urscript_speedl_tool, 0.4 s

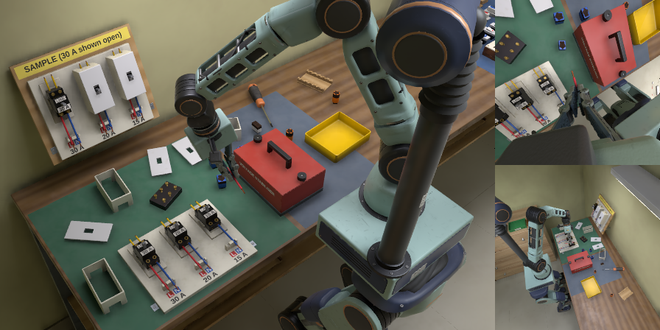R -34 946 906, 27 95 15, 84 -31 44, 3. Base. Camera 1920, 0 71 70, 100 -1 0

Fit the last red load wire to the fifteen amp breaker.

speedl(in_tool([-0.166, -0.158, 0.053, -0.26, 0.12, -0.35]), a=5)
rq_move(255)
set_base([0.000, 0.000, 0.000])
